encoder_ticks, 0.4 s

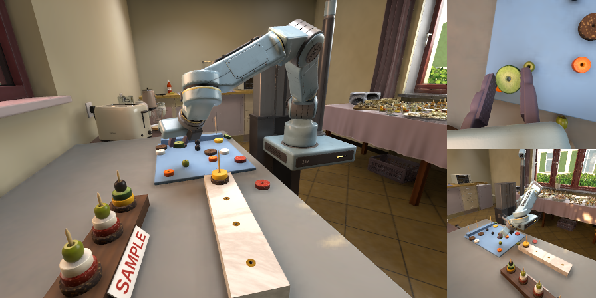R joints 34 54 -41 73 -33 79 -101, 303 -552 101, -63 -23 -74, -35 94 0, 32. Torso joints 483. Camera 903 -577 269, -92 22 -32, 24 97 -4
2430,2661,1583,2882,1672,2951,903,32,483

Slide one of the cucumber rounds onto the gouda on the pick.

2350,2652,1583,2810,1623,3096,869,26,483
